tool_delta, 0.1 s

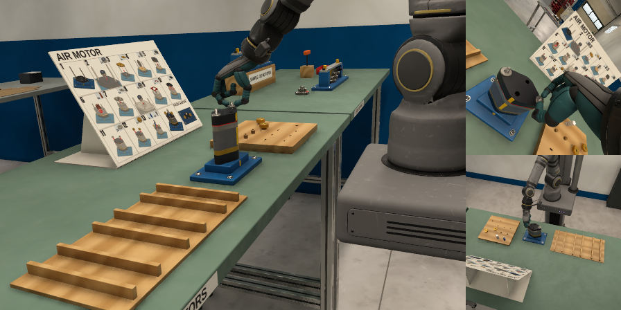R -12 180 945, -2 100 -3, -91 -1 41, 6, tips 15 25 91, 15 50 92, 5 38 54. Base. Camera 306, -2 29 96, 100 5 0

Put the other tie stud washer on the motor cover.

R500499502500500500494t501503499i501496498m500500500
